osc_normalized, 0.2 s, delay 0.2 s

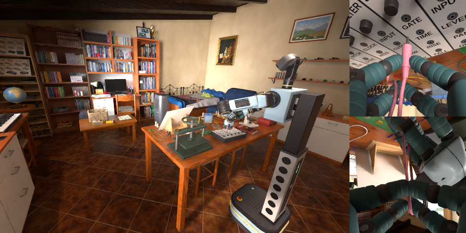R 398 61 1019, 62 61 -50, -70 71 0, 0, tips 19 -4 109, 19 5 109, -19 7 130, -19 -6 129. L 437 87 895, 45 -45 -77, 72 70 2, 4, tips 18 8 130, 19 -12 131, -19 -9 134, -19 -2 128. Base. Camera -391 1306 1457, 78 -54 -33, -56 -83 4

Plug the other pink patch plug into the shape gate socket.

[0.004, -0.002, -0.008, 0.000, 0.000, 0.000, 1.00, 0.000, 0.000, 0.000, 0.000, 0.000, 0.000, 0.000, 0.000, 0.000, 0.000, 0.000, 0.000, -0.003, -0.002, -0.010, 0.000, 0.000, 0.000, 1.00, 0.000, 0.000, 0.000, 0.000, 0.000, 0.000, 0.000, 0.000, 0.000, 0.000, 0.000, 0.000, 0.000, 0.000, 0.000]
